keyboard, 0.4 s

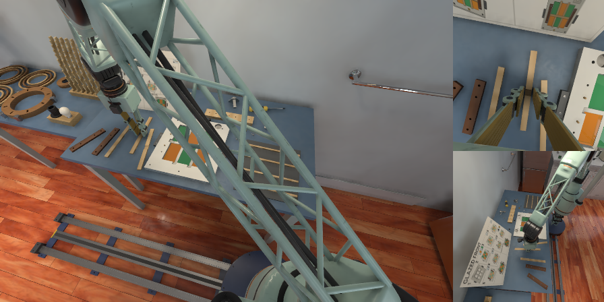R -424 691 594, 0 100 0, 99 0 -16, 27. Base. Camera 1581, 0 82 57, 100 0 0

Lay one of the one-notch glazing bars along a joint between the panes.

> f5
